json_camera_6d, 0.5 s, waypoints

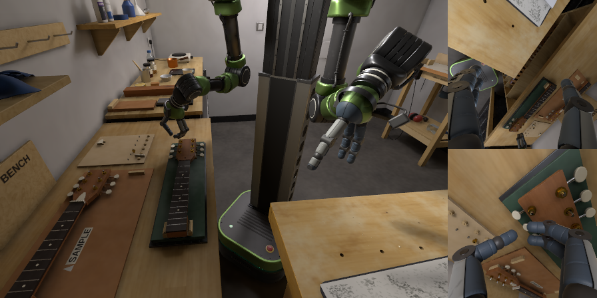R -213 -53 939, -10 88 46, 90 28 -34, 14, tips 0 -16 130, 12 15 131, -12 14 130. L 232 21 470, -22 89 40, -78 8 -62, 126, tips 0 75 145, 12 -74 147, -12 -74 147. Base. Camera 557, -2 -83 -56
{"right": {"position": [-0.213, -0.053, 0.939], "rotation": [0.430, -0.382, 0.818, 0.897, 0.285, -0.338], "gripper": 0.014, "thumb": [0.000, -0.016, 0.130], "index": [0.012, 0.015, 0.131], "middle": [-0.012, 0.014, 0.130]}, "left": {"position": [0.232, 0.021, 0.470], "rotation": [0.584, 0.445, -0.679, -0.782, 0.083, -0.618], "gripper": 0.126, "thumb": [0.000, 0.075, 0.145], "index": [0.012, -0.074, 0.147], "middle": [-0.012, -0.074, 0.147]}, "base": [0.000, 0.000, 0.000]}

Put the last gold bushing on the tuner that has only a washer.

{"right": {"position": [-0.377, -0.041, 0.932], "rotation": [0.234, -0.466, 0.853, 0.972, 0.113, -0.205], "gripper": 0.014, "thumb": [0.000, -0.016, 0.130], "index": [0.012, 0.016, 0.131], "middle": [-0.012, 0.014, 0.130]}, "left": {"position": [0.231, 0.021, 0.469], "rotation": [0.584, 0.445, -0.679, -0.782, 0.083, -0.618], "gripper": 0.126, "thumb": [0.000, 0.075, 0.145], "index": [0.012, -0.074, 0.147], "middle": [-0.012, -0.074, 0.147]}, "base": [0.000, 0.000, 0.000]}
